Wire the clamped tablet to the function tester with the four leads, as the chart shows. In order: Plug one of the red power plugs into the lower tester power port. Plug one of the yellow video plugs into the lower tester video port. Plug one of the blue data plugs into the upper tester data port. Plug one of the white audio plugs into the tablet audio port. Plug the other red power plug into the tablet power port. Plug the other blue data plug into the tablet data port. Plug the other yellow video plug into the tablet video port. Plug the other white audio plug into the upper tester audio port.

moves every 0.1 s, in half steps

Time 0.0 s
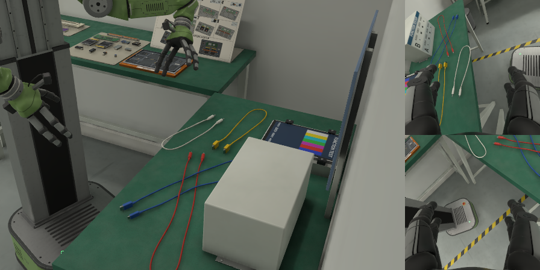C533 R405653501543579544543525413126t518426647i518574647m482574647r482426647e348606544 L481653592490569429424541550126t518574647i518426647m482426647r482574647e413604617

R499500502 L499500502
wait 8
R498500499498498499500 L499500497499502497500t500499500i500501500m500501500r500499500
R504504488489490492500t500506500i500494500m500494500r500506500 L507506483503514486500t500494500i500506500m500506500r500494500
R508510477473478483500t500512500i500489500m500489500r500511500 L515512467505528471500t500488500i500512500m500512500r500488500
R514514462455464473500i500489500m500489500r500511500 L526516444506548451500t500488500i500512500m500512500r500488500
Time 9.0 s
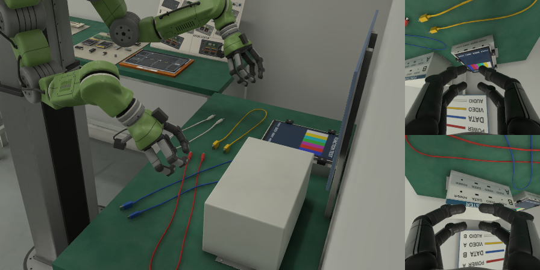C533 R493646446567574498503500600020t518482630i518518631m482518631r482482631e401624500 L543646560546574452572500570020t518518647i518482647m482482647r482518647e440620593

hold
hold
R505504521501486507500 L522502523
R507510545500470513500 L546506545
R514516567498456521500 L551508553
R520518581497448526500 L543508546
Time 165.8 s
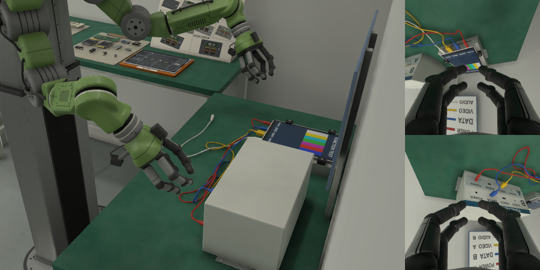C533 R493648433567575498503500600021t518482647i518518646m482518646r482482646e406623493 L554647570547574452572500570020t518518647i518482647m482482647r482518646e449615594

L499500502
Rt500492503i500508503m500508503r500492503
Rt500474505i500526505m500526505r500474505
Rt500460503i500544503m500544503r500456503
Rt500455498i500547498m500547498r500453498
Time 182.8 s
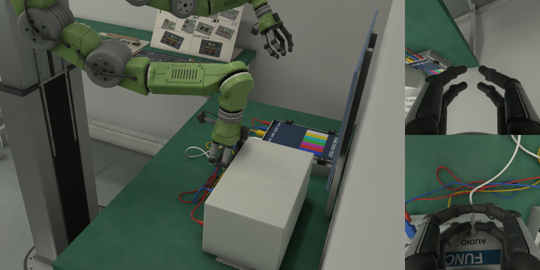C533 R520673481497600502545500589000t518495630i518505630m482510630r482491630e445608494 L579648625546574452572501569020t518518647i518482647m482482647r482518646e482603618

R496498500t500517486i500473477m500474479r500526479
R496498498t500506493i500487489m500485490r500514490
Rt500493499i500505498m500501498r500498498
Rt500488500i500512500m500507500r500492500
R498500499t501489501i500513501m500508501r500491501
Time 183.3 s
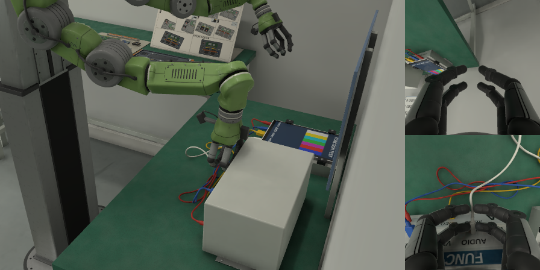C533 R520673481497600502545500589009t518487630i518511629m482513629r482487629e445607494 L578648625546574452572501569020t518518647i518482647m482482647r482518646e482602618

Ri500510502m500508502r500491502
Rt500498501i500504501m500503501r500497501
hold
R496494500t500499500i500501500m500501500r500499500 L494496499t500502500i500497500m500497500r500503500
R486470504t500493500i500507500m500507500r500493500 L480486507t500508500i500492500m500492500r500508500
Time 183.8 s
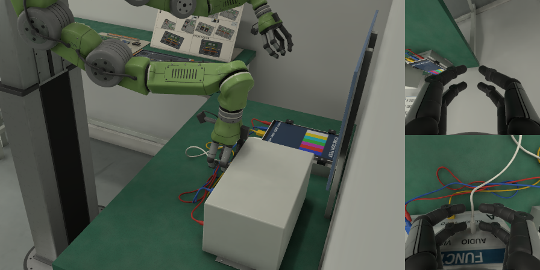C533 R520672481497600502546500589021t518481631i518518631m482518631r482482631e445607494 L578647625546574452572501569022t518519647i518481647m482481647r482519647e481603618

R473444504499498497500t500488500i500512500m500512500r500488500 L463474514t500513500i500487500m500486500r500514500
R450426487495492488500t500485503i500517505m500517505r500484505 L448464520t500517500i500483500m500483500r500517500
R431420463490486476500t500486509i500518513m500518513r500482513 L440460522t500518500i500481500m500481500r500519500
R421430437487478466500t500484514i500517514m500517514r500483514 L448464520t500518500i500481500m500481500r500519500
R417444419483474459500t500484512i500518511m500518511r500481511 L463472514t500517500i500482500m500482500r500518500
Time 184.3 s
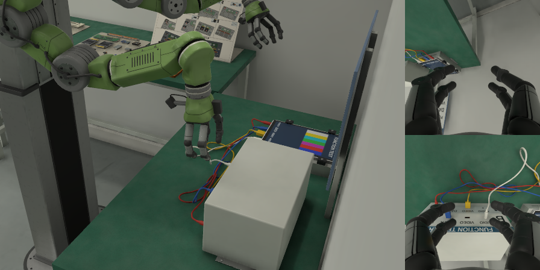C533 R505653471520598495533499594068t519459642i518543644m482543644r482457644e425612496 L565638631547574452572500570072t518544647i518457647m482457647r482543647e473603618

R417450410484472455500t500487507i500512505m500512505 L481486506
R418452408486472454500
R421454412489472453500r500498500
R424456418493474455500t500497500e445522527 Le502498501
R439464433493480462500t500498500
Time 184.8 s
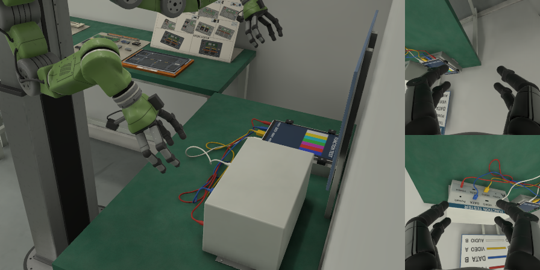C533 R485640448560580496508499600088t519448647i518552647m482552647r482447647e399620502 L564638632546574451572501569089t518553647i518448647m482448647r482552647e473603618

R454474450496486473500
R474486472498492487500
hold
hold
hold
